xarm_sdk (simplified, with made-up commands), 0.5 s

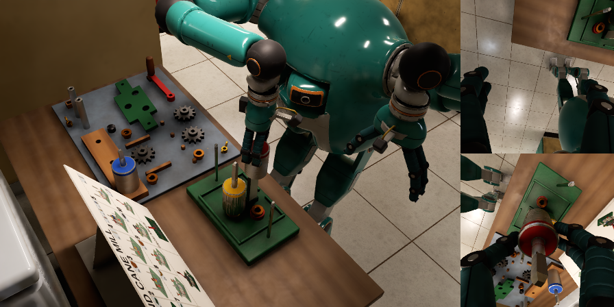R 409 94 238, -1 -1 -100, 91 41 -1, 43, tips 0 -30 145, 12 30 147, -12 30 147. L 324 333 305, 0 0 -100, 0 -100 0, 126, tips 0 75 145, 12 -74 147, -12 -74 147. Base. Camera 926 521 928, -49 -48 -73, -72 70 2
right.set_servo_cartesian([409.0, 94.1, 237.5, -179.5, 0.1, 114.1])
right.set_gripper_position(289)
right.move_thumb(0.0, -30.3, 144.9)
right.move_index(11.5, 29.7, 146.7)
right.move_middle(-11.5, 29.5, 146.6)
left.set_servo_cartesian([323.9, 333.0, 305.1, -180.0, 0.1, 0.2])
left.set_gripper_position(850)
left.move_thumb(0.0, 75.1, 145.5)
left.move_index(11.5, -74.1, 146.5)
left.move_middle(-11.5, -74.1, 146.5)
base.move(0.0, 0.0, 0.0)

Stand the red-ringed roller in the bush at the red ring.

right.set_servo_cartesian([413.8, 115.9, 160.6, -179.9, -0.1, 114.1])
right.set_gripper_position(189)
right.move_thumb(0.0, 2.4, 131.7)
right.move_index(11.5, 4.3, 138.0)
right.move_middle(-11.5, 4.1, 138.2)
left.set_servo_cartesian([323.4, 332.5, 305.6, -180.0, 0.0, 0.2])
